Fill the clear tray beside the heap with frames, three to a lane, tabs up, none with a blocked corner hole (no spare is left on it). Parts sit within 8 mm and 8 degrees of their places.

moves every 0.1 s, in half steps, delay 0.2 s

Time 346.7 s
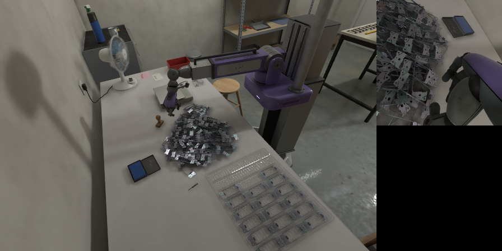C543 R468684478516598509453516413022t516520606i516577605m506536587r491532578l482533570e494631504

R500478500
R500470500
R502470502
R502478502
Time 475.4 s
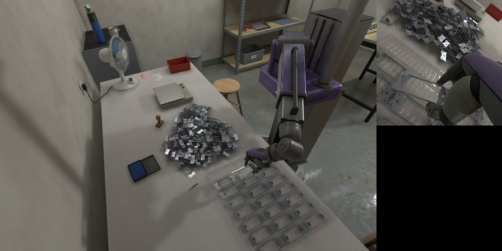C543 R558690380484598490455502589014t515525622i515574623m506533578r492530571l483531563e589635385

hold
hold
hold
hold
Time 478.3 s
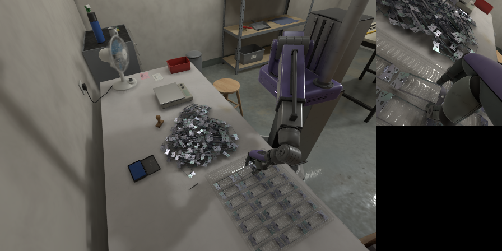C543 R558698382483598493459500591017t515523622i515576623m506533578r492530570l482531563e589642385

R481456504498506500500i500501500m500501505r500500504
R456448505496510497500t500498500m500502507r500500504l501500504
R420450512495516493500i499498500m500501504r500501503l501501504
R392458518494520491500m500501503r499501503l500501502
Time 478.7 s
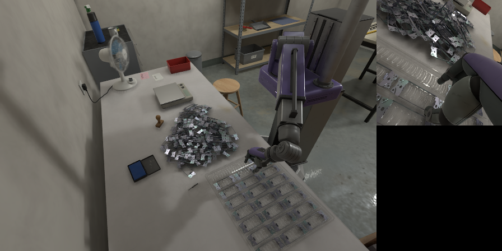C543 R555691383483598492462501592024t515518622i515579623m506534583r492530575l482531567e585635386

R371464528492524490500i500499500m500501502l500501502
R369466538491524492500l500501502
R370468546491524492500m500501501
R370468554491524492500
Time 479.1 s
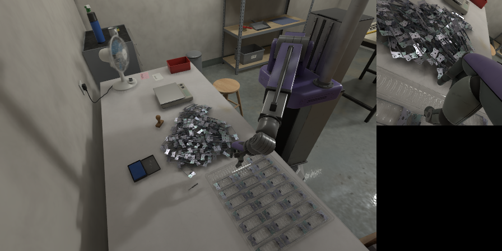C543 R533684387489599489476508597024t515518622i515578623m506536586r491531578l482532569e561628388

R373468561491524494500
R375468568491524494500
R382470575493522494500
R387470580493522494500
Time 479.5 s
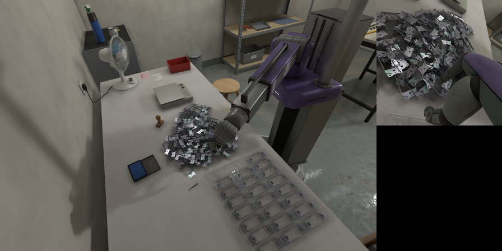C543 R508678398493599485492514599024t515518622i515578623m506536587r491531578l482532570e535621397

R394472584493520496500
R405474582493518496500
R426480568494514499500
R449484549496510499500
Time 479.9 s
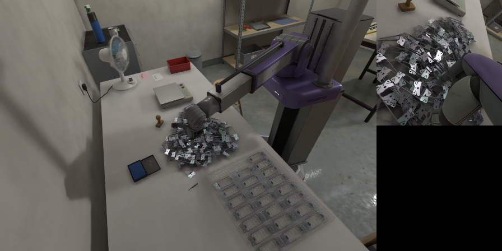C543 R488673414494598481506520598024t515518622i515578623m506536587r491531578l482532570e513616411

R476490526498506500500
hold
hold
hold
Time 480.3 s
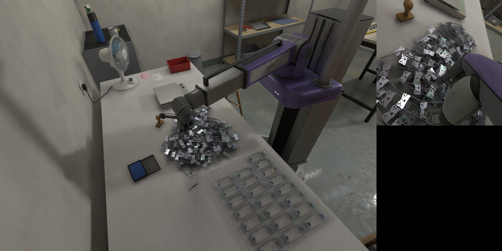C543 R481671420494598479512522597024t515518622i515578623m506536587r491531578l482532570e505614417

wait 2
Rt500498500i499502500
Rt500492501i500509499
Rt500482501i500518497
Rt501479501i501522496
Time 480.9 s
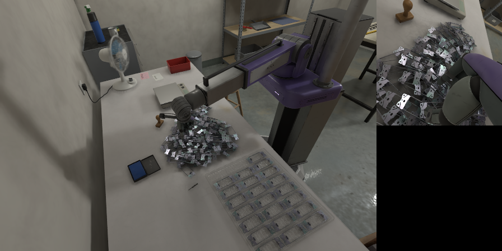C543 R481671420494598479512521597026t515517622i515579623m506536587r491531578l482532570e505614417

Rt500480499i500517496
hold
hold
Rt500498499
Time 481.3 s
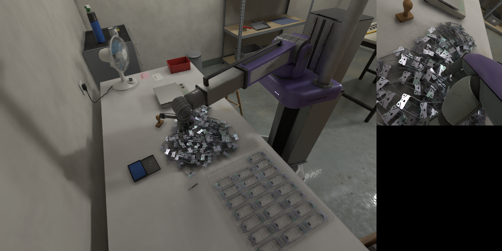C543 R481671420494598479512521597060t515494623i515601619m506536587r491531578l482532570e505614417

Rt500500499i500499500
R496498501500498500500t500504500i500496501
R489498502502496500500t500507500i500493502
R477498501504494499500t500510500i500491502
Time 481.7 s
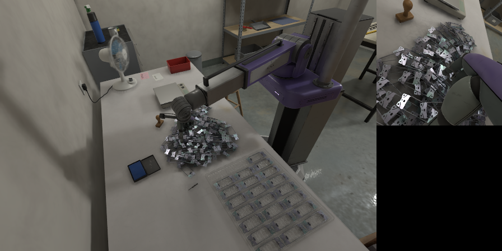C543 R481671420494598479511521597063t515491622i515601619m506536587r491531578l482532570e505614417

R467498501507490497500t500511500i500491502
R458502503507486497500t500510495i500490495
R456506503509484496500t500511489i500490490
R458512507509486494500t500509488i501489485
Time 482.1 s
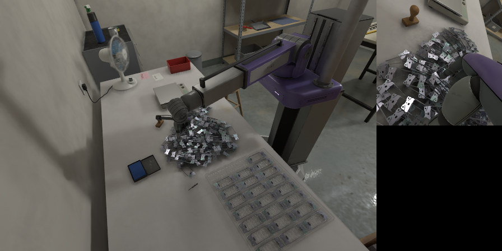C543 R475671420497598483505518598044t515504621i515590621m506536587r491531578l482532570e500615415

R460516506512486492500t501509489i501491488
R461522508512486492500i501496493
R465528509510486492500t501506496i501497498
R469532512510486492500t500503499i500498499m500500499r500500499
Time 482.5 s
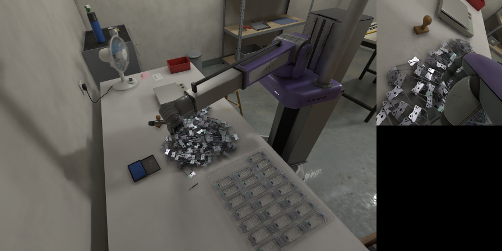C543 R467674421503599490496510599026t516516608i516578606m506536587r491531578l482532570e491619412

R473534511510488492500t500501500i500499500m499500500
R475536511510488492500t500501500m500500501
R479538512510488490500m500500501
R481538512510488490500
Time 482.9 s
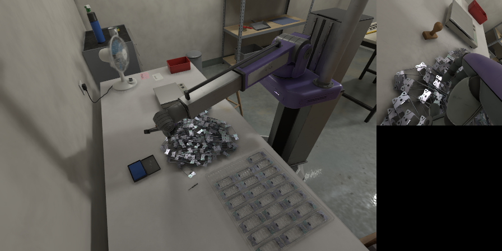C543 R461681423510599497488504599023t516519606i517577605m506536587r491531578l482532570e485626410

R483538513510490490500
R487540514508492491500
R489538514508492491500
R494532511506494493500
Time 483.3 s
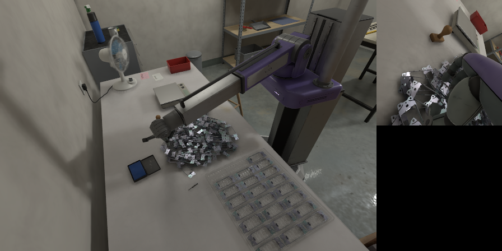C543 R458689425517598505482498598022t516519606i517577605m506536587r491531578l482532570e480635409

R494522509505496495500
R497510505503498496500
R499502504
hold
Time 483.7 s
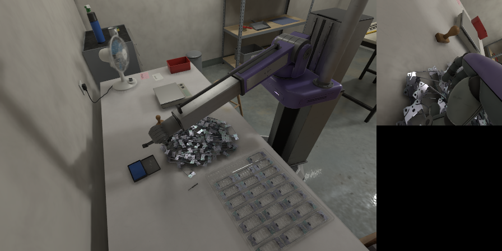C543 R457695427521597509478496598022t516519606i517577605m506536587r491531578l482532570e477641409

hold
hold
hold
R504496503
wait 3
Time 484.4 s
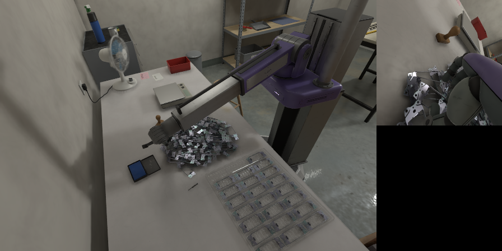C543 R457695427521597509478496597022t516519606i517577605m506536587r491531578l482532570e477641409

R502504502
R504512503
R505526505
R507534506
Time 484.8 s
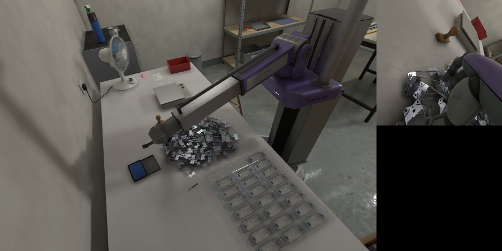C543 R457696427521597509478496597022t516519606i517577605m506536587r491531578l482532570e478642409

R507530506
R505520503
R504510503
hold
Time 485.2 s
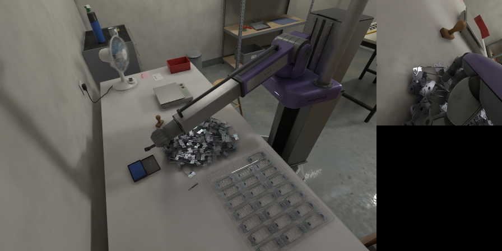C543 R458702428521597509478496598022t516519606i517577605m506536587r491531578l482532570e478647409

hold
hold
hold
Rt500503498i500496500
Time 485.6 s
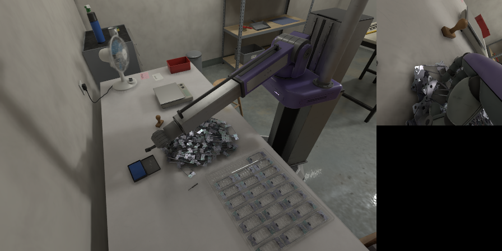C543 R458702428521597509478496598022t516519606i517577605m506536587r491531578l482532570e478647409

R502498502t501506498i501493500
Rt501509498i501490500
Rt501510499i501490499
Rt500501499i500499499m500500499
Rt500503498i501495497m500498496r501499496l501499497
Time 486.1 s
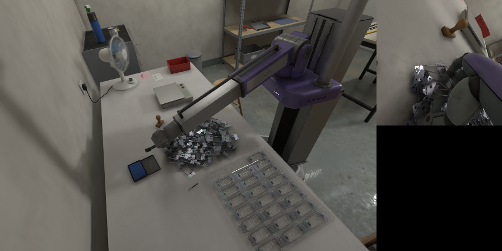C543 R458702428521597509478496597014t517525604i517571606m506536587r491531578l482532570e478647409

Rt501506497i502492495
Rm500498496r500499496l502499496
Rt500509497i501491496m500498496r500499496l502500496
Rt500509497i501491497m500498496r500499496l502500496
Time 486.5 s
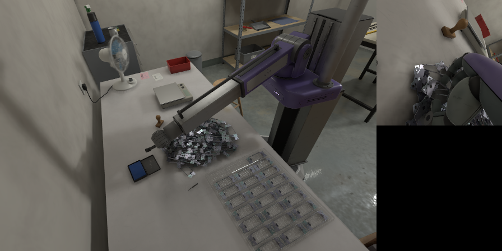C543 R458702428521597509478496597013t517524604i518570605m506535584r492531575l482531567e478647409

Rm500499496r500499496l501499496
Rm501499496r500499496l500499496
Rm501499496r500499496l500499496
R502496502m500499496r500499496
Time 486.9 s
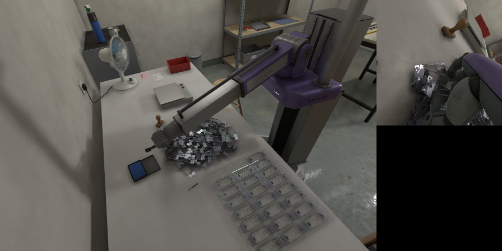C543 R458702428521597509478496597012t517525604i517570605m506533579r492529571l484531562e478647409

R500488502m500499496r500499496l500501498
R498472502m500500496r500500496
R496448501
R496424499
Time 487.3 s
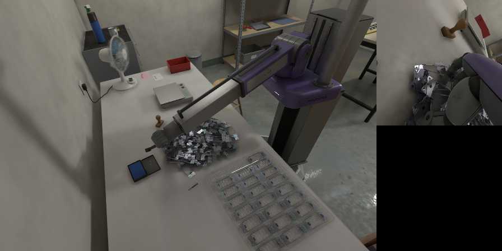C543 R458702428521597509478496597011t517525604i517570605m507532574r492528567l483530558e478647409

R498406500m500501498r500500497l501500500
R500402502
R502420502
R500444502
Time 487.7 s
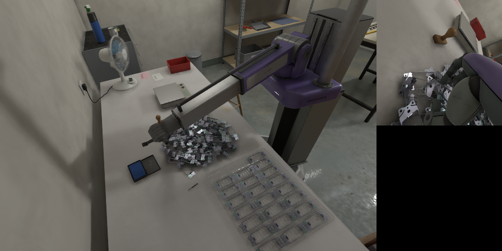C543 R457687427521597509478496597012t517525604i517570605m507532571r492528565l483531557e478632409

R500470502
hold
hold
hold
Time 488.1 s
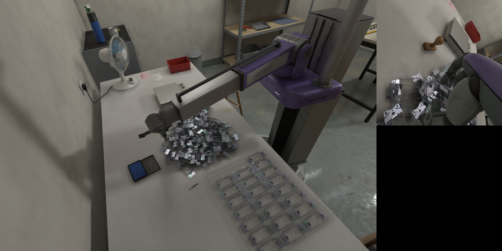C543 R457678427521597509478496597012t517525604i517570605m507533570r492528565l483531556e478626409

hold
R511494486499498504500t500510497i502490496
R522488466498496510500t500510496i502489495
R540480435494494517500t500511496
R555478412493492523500
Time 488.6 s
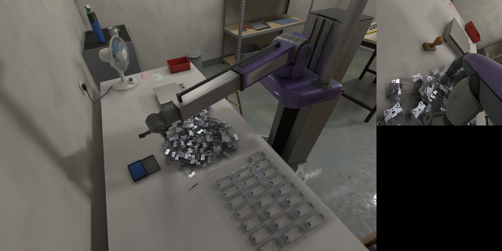C543 R459677424519598509477496597012t517525604i518570605m507533570r492528565l483531556e481625407

R573482397493492525500
R584490393491490525500
R593500399489490524500
R599512406489490522500
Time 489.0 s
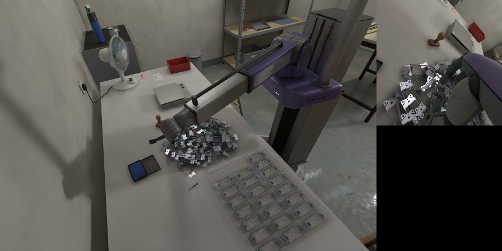C543 R470674406503600505473496596012t517525604i518570605m507533570r492528565l483531556e500622393

R605526418490492518500
R610536425490490516500
R611546438493490513500
R613554448494490511500
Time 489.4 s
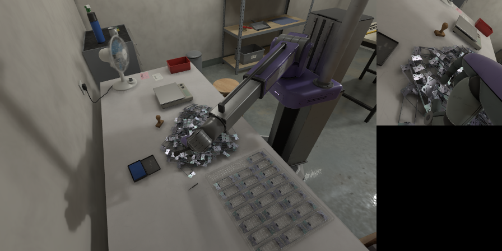C543 R487678390490600500468497595012t517525604i518570605m507533570r492528565l483531556e518624385

R612562462494492509500
R604562473494492507500
R581550486497494505500
R555536493
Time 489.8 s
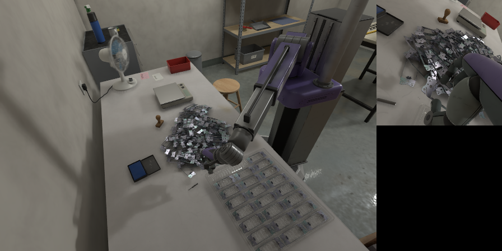C543 R510690379482598495461498592012t517525604i518570605m507533570r492528565l483531556e547636378

R527518498
hold
hold
hold
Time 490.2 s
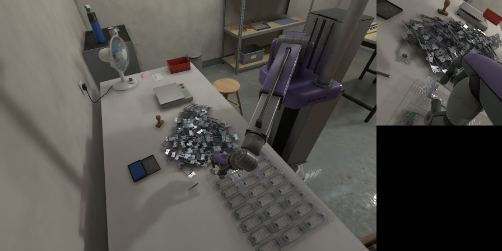C543 R517695378480598494460498592012t517525604i518570605m507533570r492528565l483531556e554641378

hold
hold
R502506502
R503518505
R501528504
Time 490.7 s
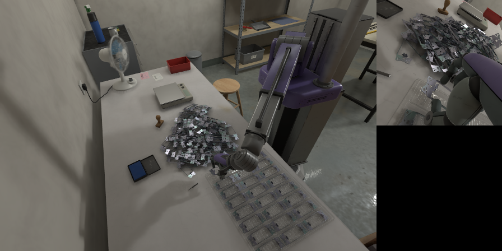C543 R517695378481598494460498592012t517525604i518570605m507533570r492528565l483531556e554641378

R500532502
R500528502
R500518502
R500506502
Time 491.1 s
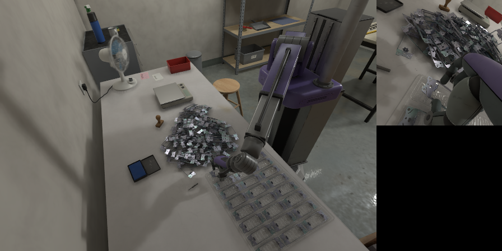C543 R517701378481598494460498592012t517525604i518570605m507533570r492528565l483531556e554645378

hold
hold
Rt500508497i501491497
R500496502t500503499i500497499r500500499
Rt500499500i500501500r500500501l501500500
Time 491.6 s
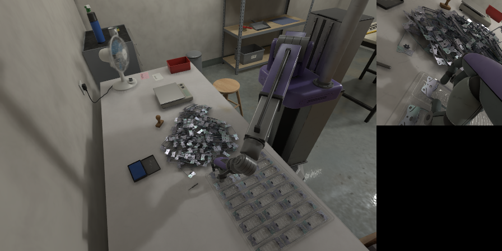C543 R517702378481598494460498592012t517525604i518570605m507533570r492528565l483531556e554647378

R500494502r499500500l499500500
Rt500498500i500502500r500500499l499500500
R502494500t500497501i500504500m500501506r500500503l499500504
R502486500t499495502i499505500m500502511l500500505
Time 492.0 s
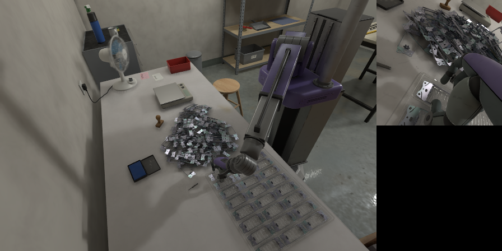C543 R517702378481598494460498592013t517524604i518571605m507533570r492528565l483531556e554646378

R500474502500498500500t499496501m499502511r499502509l500501509
R494452511505494497500m499502509l501500507
R489432522511488494500m499502506r500501505l500501507
R481416543525478487500r500501503l500501506
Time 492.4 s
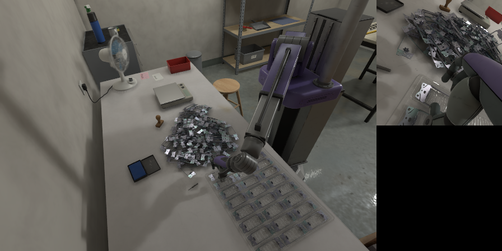C543 R517697378481598494459497591021t516519606i517576605m506535582r492530573l482531564e554643379

R475410560535470481500m500501503r500501503
R471412578542466474500
R475416591547464469500
R481422600553464462500
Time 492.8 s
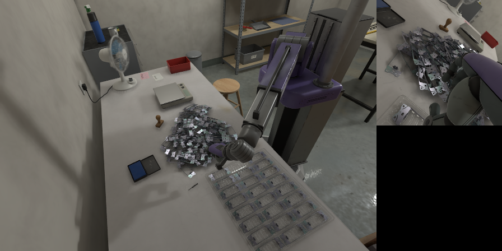C543 R513681389493599512443486581022t516519606i517576605m506536586r492531578l482532569e550630384

R488432604554468458500
R496442605552472456500
R501452602550476457500
R505466583540482464500
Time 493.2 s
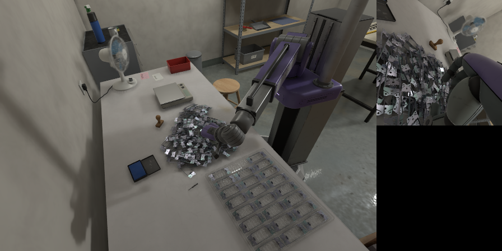C543 R511667409512589544422481560022t516519606i517576605m506536587r492531578l482532570e545623393

R506478557528488473500
R504490529515494487500
hold
hold
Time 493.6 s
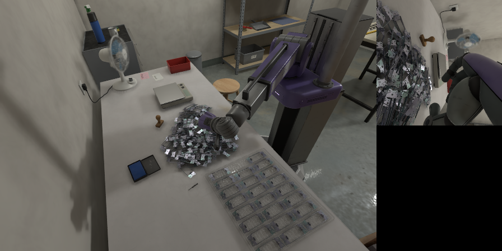C543 R513662422523575562414486549022t516519606i517576605m506536587r492531578l482532570e543622399

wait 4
R500500502
hold
hold
hold
Rt501500501i500501502
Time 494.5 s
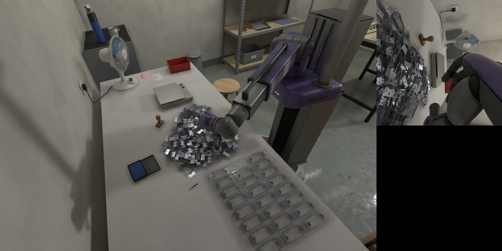C543 R512662422523574563414485549022t516519606i517577605m506536587r492531578l482532570e543623399

Rt501496505i498507508
Rt502486513i498517513
Rt499477514i499521511
Rt496476510i501516506
Rt499484504
Ri501505499
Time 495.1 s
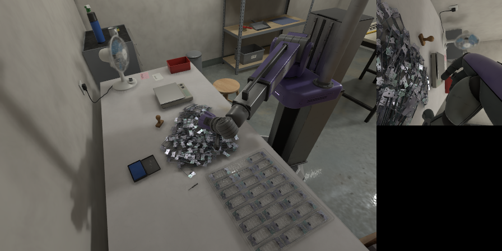C543 R512662422523574563414485549043t518506618i514593618m506536587r492531578l482532570e543623399

hold
Rt499499500
Rt499504500i500496501
R502502502t499508500i500492502
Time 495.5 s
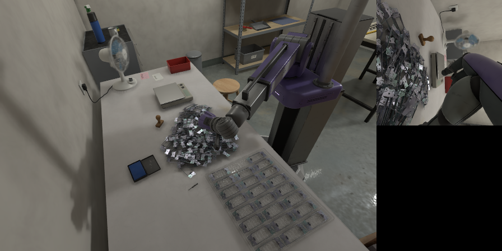C543 R512662422523574563414485549064t516490622i516603619m506536587r492531578l482532570e543623399

R502506500502500500500t499510500i499491503
R502512498502498502500t499511500
R503516496504496503500t500511499i500495501
R503518496503496505500t500511500i500493501
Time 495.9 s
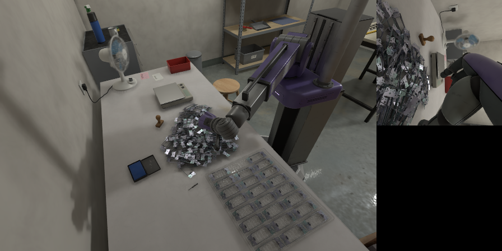C543 R513664422522574564414484548050t515500622i515594621m506536587r492531578l482532570e543624398

R503516496t500510500i500491502
R503516496501498504500t500507500
R503518496504496503500t500506500i500492501
R503518496504496503500i500491500
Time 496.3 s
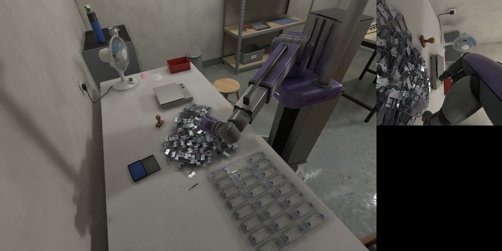C543 R513667421519573565413481546033t515513622i515585623m506536587r492531578l482532570e545628397

R503518496503496505500t500504500i500490500
R503516496501496504500t500505500i500492500
R503518496503496505500t500506500i499497500
R503518496504496503500t500496500i499498500
